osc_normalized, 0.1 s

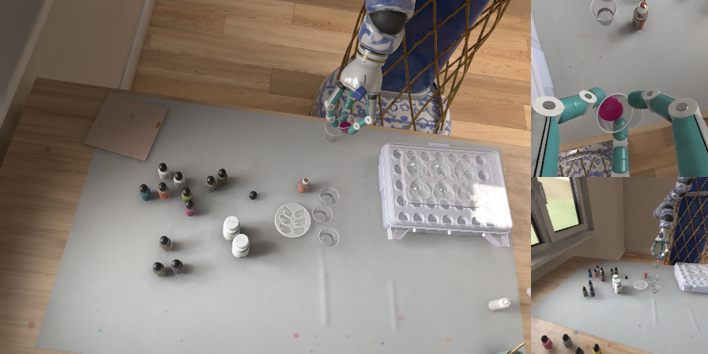R 515 -320 89, 47 -12 -87, -62 -75 -23, 32, tips 0 -26 147, 16 10 144, -23 14 147. Camera 1065 -510 944, -42 3 -91, -11 99 9

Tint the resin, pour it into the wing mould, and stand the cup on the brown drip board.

[0.002, 0.005, -0.003, 0.014, -0.009, -0.001, 0.76, 0.000, 0.000, 0.000, 0.000, 0.000, 0.000, 0.000, 0.000, 0.000]
